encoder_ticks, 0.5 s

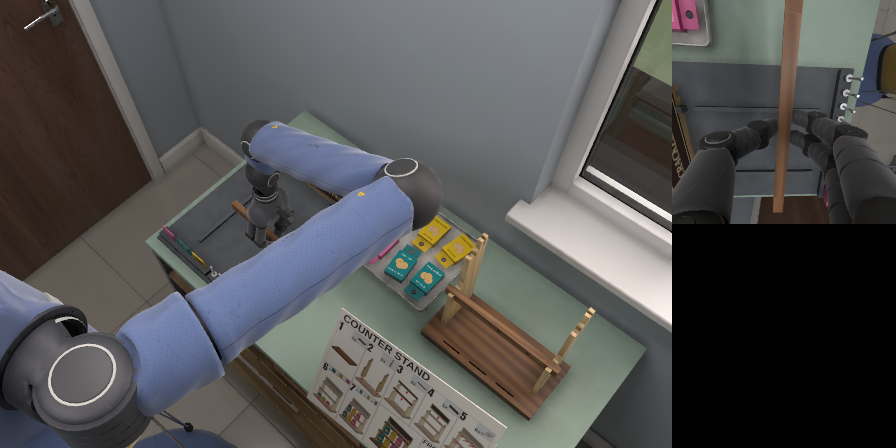R joints 86 23 -113 104 -66 -7 2, 659 -43 160, -5 1 -100, -97 23 5, 10, tips 0 -17 176, 15 16 178, -15 16 178. Torso joints 903. Base. Camera 18 -694 1620, 44 31 -85, 52 -85 -4
3023,2315,757,3226,1295,1967,2074,10,0,-17,176,15,16,178,-15,16,178,903,0,0,2048

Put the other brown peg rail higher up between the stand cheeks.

3068,2446,748,3270,1283,1994,1985,0,0,1,168,15,1,172,-15,0,172,907,0,0,2048
